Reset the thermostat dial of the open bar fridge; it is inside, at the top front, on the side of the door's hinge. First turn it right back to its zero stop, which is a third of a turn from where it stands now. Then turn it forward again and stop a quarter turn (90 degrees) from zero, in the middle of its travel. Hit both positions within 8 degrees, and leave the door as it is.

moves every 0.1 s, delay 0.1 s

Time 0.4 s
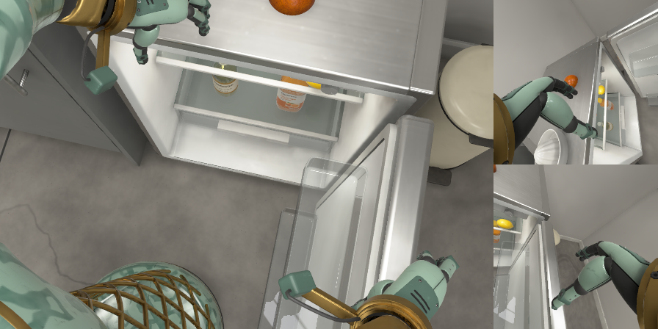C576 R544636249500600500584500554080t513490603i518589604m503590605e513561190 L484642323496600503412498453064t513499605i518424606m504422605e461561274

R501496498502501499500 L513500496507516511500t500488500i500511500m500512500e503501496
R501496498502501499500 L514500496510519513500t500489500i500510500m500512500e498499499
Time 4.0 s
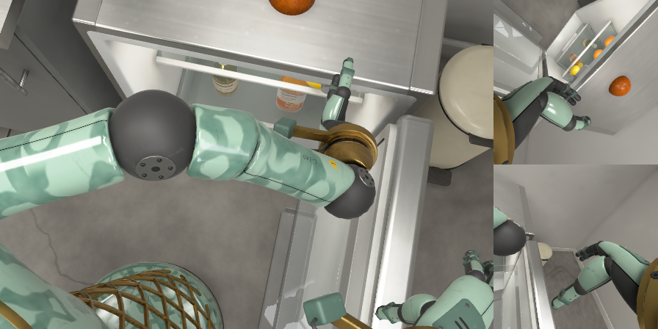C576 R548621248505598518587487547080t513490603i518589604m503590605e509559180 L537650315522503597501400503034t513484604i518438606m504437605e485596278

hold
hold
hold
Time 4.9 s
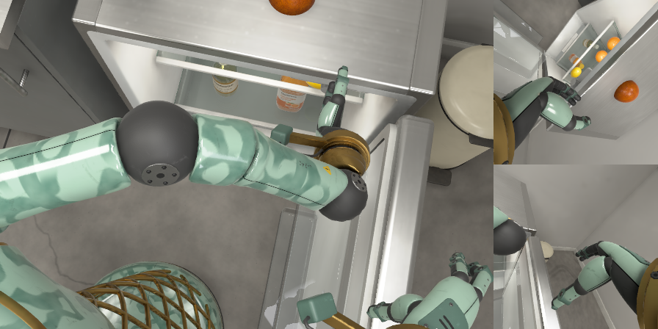C576 R548630248505598518587487547080t513490603i518589604m503590605e510565180 L537659315522503597501400503034t513484604i518438606m504437605e485602278

R499521500e503522503 L498521500e501525500
R498520500e502521502 L498520500e501523500
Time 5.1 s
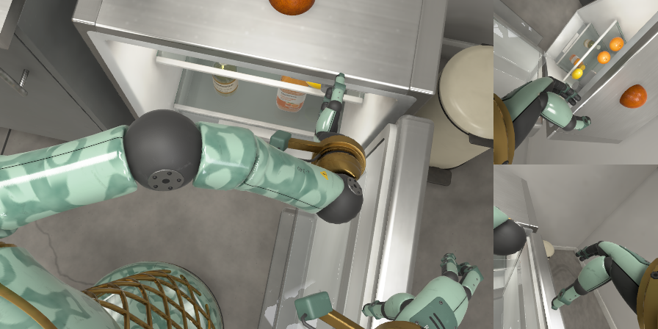C576 R548636249504598518587487547080t513490603i518589604m503590605e510572181 L537665315522503597501400503034t513484604i518438606m504437605e485610278

R498520500e502521502 L497520499e501523500
R498520500e502522502 L497520500e500523501
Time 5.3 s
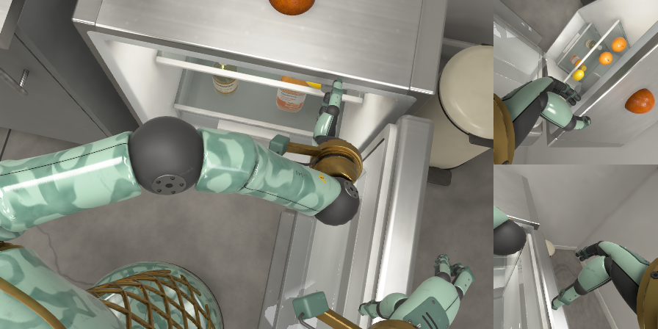C576 R548641248505598518587487547080t513490603i518589604m503590605e510576181 L537670315522503597501400503034t513484604i518438606m504437605e485614278

R498520500e502522501 L498519500e500524501
R498521500e503522502 L498520500e501524500
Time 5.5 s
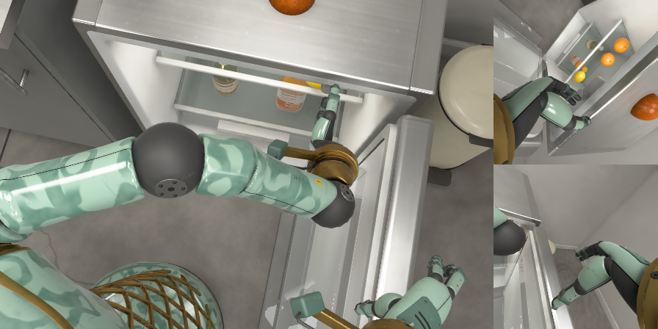C576 R548644248505598518587487547080t513490603i518589604m503590605e510579181 L537673315522503597501400503034t513484604i518438606m504437605e485617278

R499520500e503521502 L498520500e501523500
R499519500e502521502 L498519500e501523500
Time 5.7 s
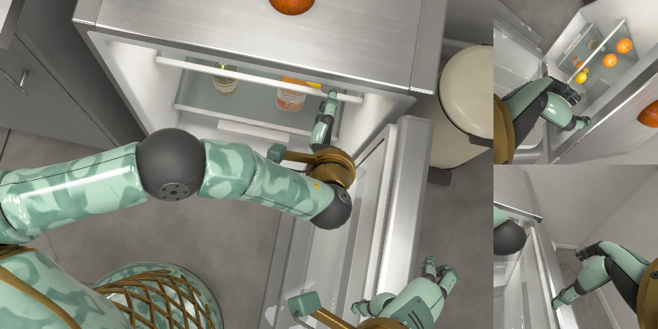C576 R548649248505598518587487547080t513490603i518589604m503590605e510583181 L537677315522503597501400503034t513484604i518438606m504437605e485621278

R498519500e502522501 L498519500e500523500
R498519500e502522501 L498519500e500523501
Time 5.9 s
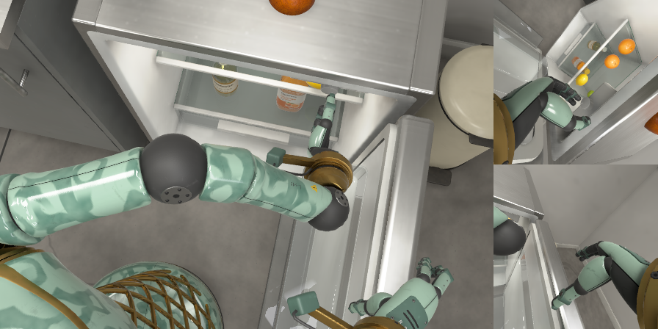C576 R548653248504598518587487547080t513490603i518589604m503590605e510588181 L537682315522503597501400503034t513484604i518438606m504437605e485626278

R498516500e502521500 L498516500e500521501
R499511500e501518500 L498510500e500516501
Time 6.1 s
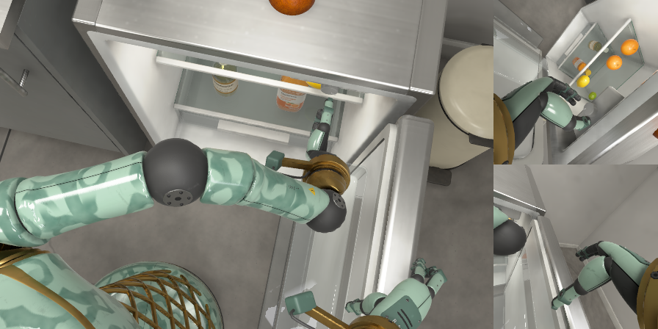C576 R548657248505598518587487547080t513490603i518589604m503590605e510592181 L537686315522503597501400503034t513484604i518438606m504437605e485630278

Re502509501 L498504500
hold
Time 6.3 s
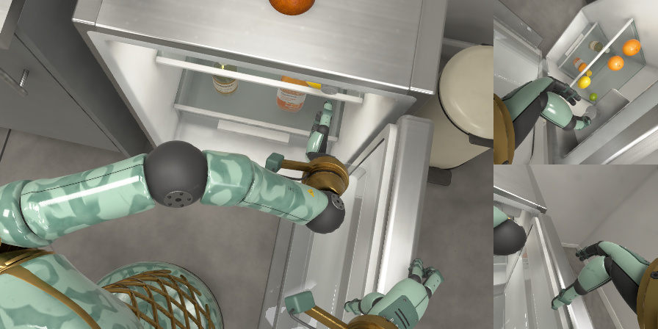C576 R548659248505598518587487547080t513490603i518589604m503590605e509596180 L537688315522503597501400503034t513484604i518438606m504437605e485633278

hold
hold
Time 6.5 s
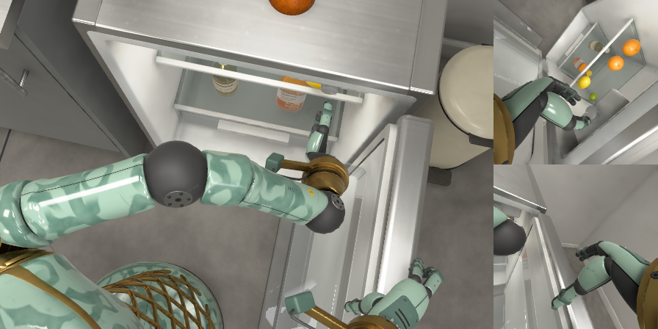C576 R548659248505598518587487547080t513490603i518589604m503590605e510596180 L537688315522503597501400503034t513484604i518438606m504437605e485633278

hold
L500503506
L501505512
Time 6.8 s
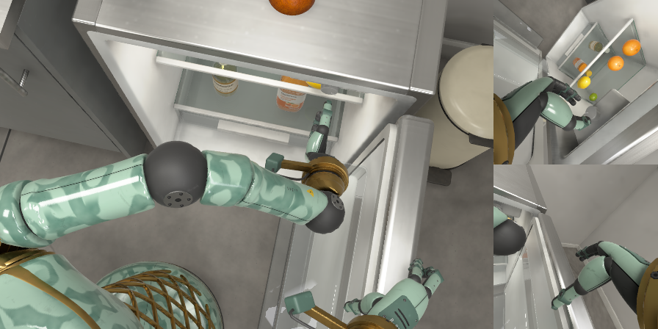C576 R548659248505598518587487547080t513490603i518589604m503590605e510596180 L537688315522503597501400503034t513484604i518438606m504437605e485633278

L502505516
L502504517
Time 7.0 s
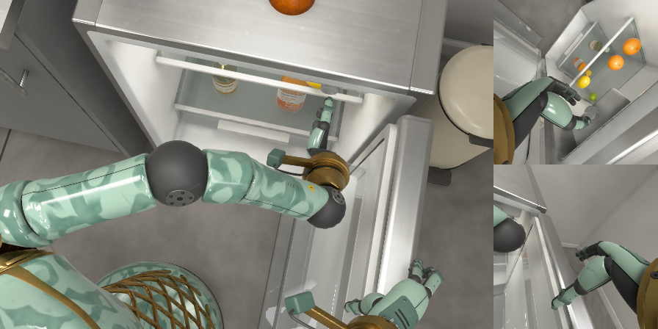C576 R548659248505598518587487547080t513490603i518589604m503590605e510596180 L538689318522503597501400503034t513484604i518438606m504437605e485636280

L501502515
R498500500 L500501511t500496500i500506499m500504500
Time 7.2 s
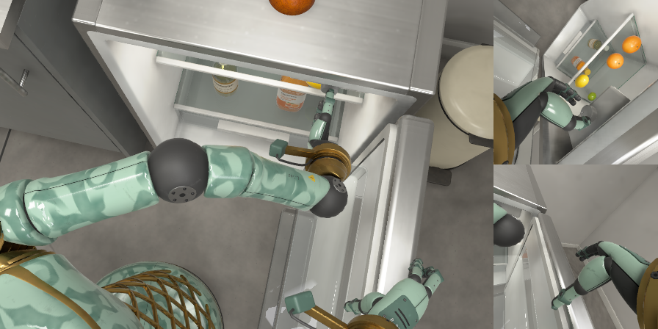C576 R548659248505598518587487547080t513490603i518589604m503590605e510596180 L538690321522503598501400503034t513484604i518438606m504437605e485637281

L500500507t500499500
L499500505t500499500i500506500m500504500
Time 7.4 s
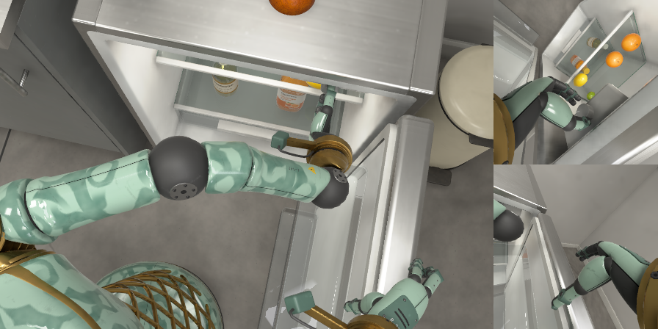C576 R548659248505598518587487547080t513490603i518589604m503590605e510596180 L539690324522503598501400503032t513485604i518440605m504439605e485639282

L499499503i500504500m500504500
L498498501i500504500m500504500
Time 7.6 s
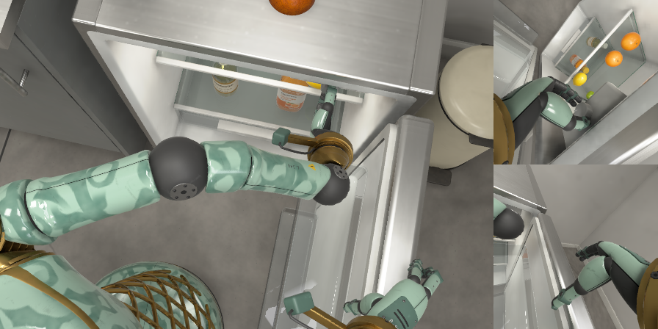C576 R548659248505598518587487547080t513490603i518589604m503590605e510596180 L539690325522503598501400503030t513485604i518443605m504441605e485639282

Li500505500m500504500
Li500501500m500504500
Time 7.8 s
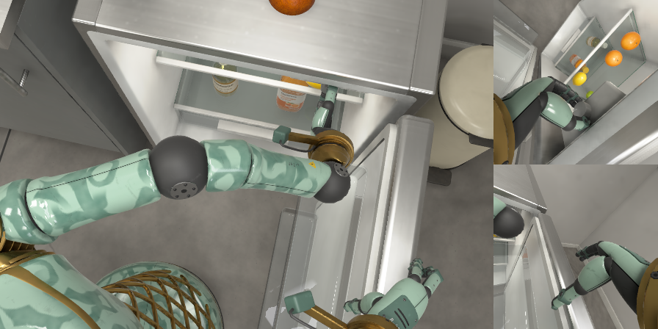C576 R548659249505598518587487547080t513490603i518589604m503590605e510597180 L539690325522503597501400503028t513485604i518445605m504444605e485639282

Li500499500m500504500
L498499500m500504500
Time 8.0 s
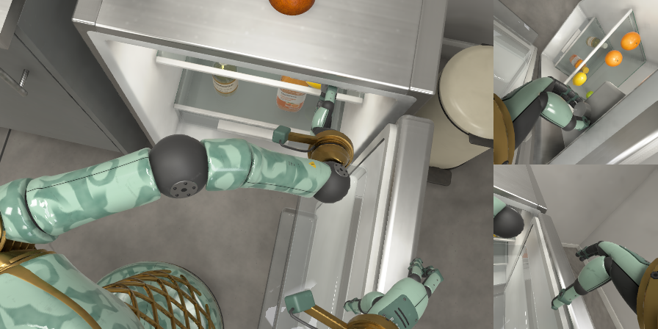C576 R548659249505598518587487547080t513490603i518589604m503590605e510596180 L539690325522504597501400503026t513485604i518446606m504446605e485639282

Lt500498500i500501500m500501500
Lt501492499i500506499m500501499
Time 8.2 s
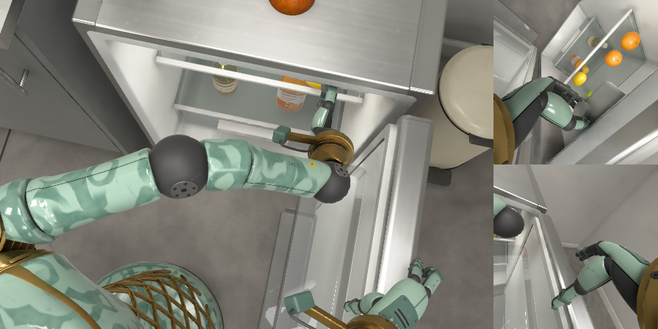C576 R548659248505598518587487547080t513490603i518589604m503590605e509596180 L539689325522503597501400503025t513484604i518445606m504447605e485639282

Lt501487497i500509497m500503498
Lt501486497i499510497m500504498
L498499500499501499500t501486497i499510497m500505498
L498500500499501496500
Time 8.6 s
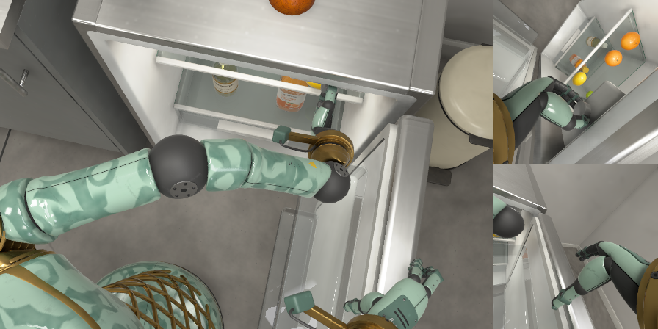C576 R548659248505598518587487547080t513490603i518589604m503590605e510596180 L539689325522503597501400503023t513482604i518446605m504448605e485639282

L498500500498500492500
L498499500497500487500t501485497i499511497
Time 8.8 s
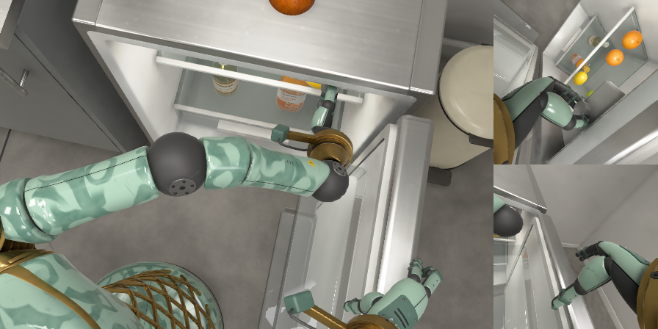C576 R548659249505598518587487547080t513490603i518589604m503590605e510596180 L539689325523504597498400504022t513482604i518446605m503448605e484637282

L498499500497500483500
L499499500496500480500t503484496i499512496m500506498
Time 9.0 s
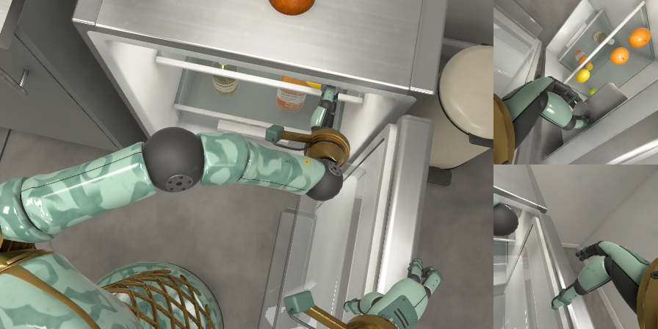C576 R548659248505598518587487547080t513490603i518589604m503590605e510597180 L539689325523503597486401507022t511481604i518446606m503447605e483633284

L499499500495500476500
L499499500494500471500t503483496e493491510
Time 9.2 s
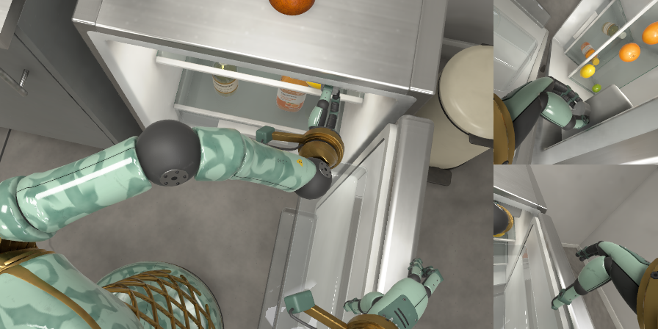C576 R548659249505598518587487547080t513490603i518589604m503590605e510597180 L539689325524503597475404509022t512481604i518446606m503448605e482631284

L498499500492499467500t502481495i499514495m501507498
L498499500491499464500
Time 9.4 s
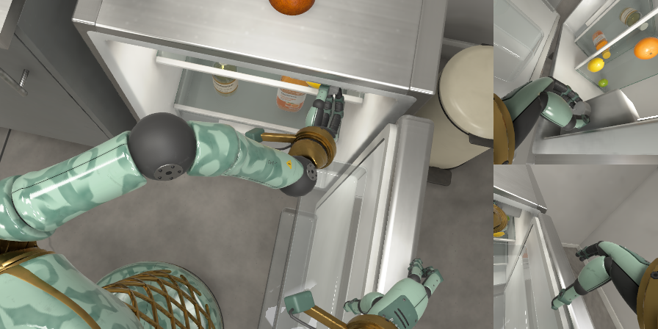C576 R548659248505598518587487547080t513490603i518589604m503590605e510597180 L540689325524502597450415515022t513481604i517446606m503448605e480628288

L499499500492500464500
L499499500492500464500i500514495
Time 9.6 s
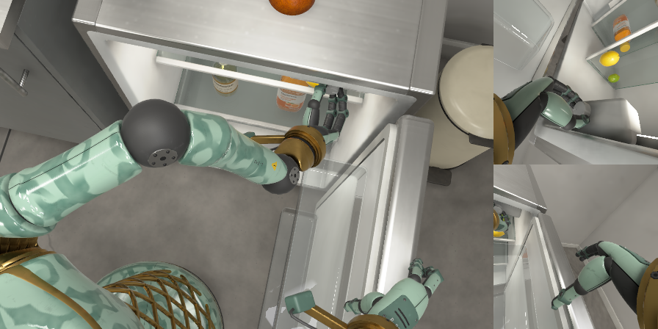C576 R548659248504598518587487547080t513490603i518589604m503590605e509597180 L540689325524502597434428519022t512481604i517446606m504448605e479628289

L499499500492500463500
L498500500492500464500e509517493
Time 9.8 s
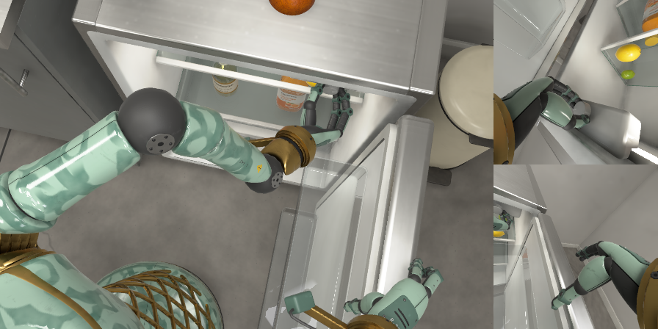C576 R548659248505598518587487547080t513490603i518589604m503590605e509597180 L540689325525502597417449522022t513481604i517446605m504448605e478630293

L498500500492500464500e518515474
L499498500492500464500e516522477
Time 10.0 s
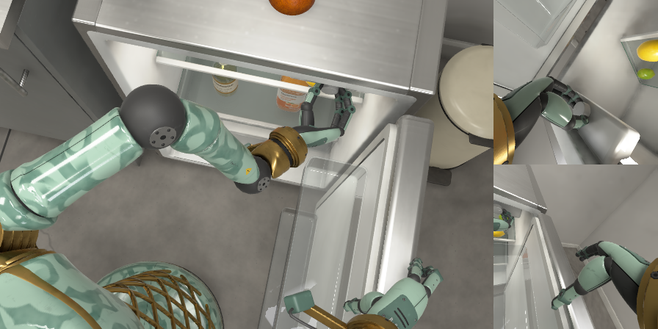C576 R548659249505598518587487547080t513490603i518589604m503590605e509597180 L540689325526501597405481525022t510481604i518447605m504447606e481635290

L499498500493500465500t506482495e511529485
L498499500493500468500e507529490
